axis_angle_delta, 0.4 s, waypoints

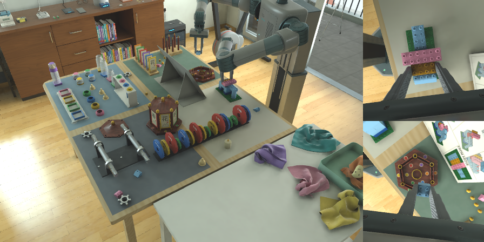R 457 -322 974, 0 0 -100, 89 -46 0, 31. L 343 -46 877, -3 17 -98, 98 18 1, 63. Base. Camera 1175 1615 2024, -22 -74 -64, -96 29 0

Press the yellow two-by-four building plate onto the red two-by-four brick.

right position: 0.0 0.0 0.0; gripper: 0.0
left position: 0.0 0.0 0.1; rotation: -0.35 0.94 0.00 0.7; gripper: 7.8
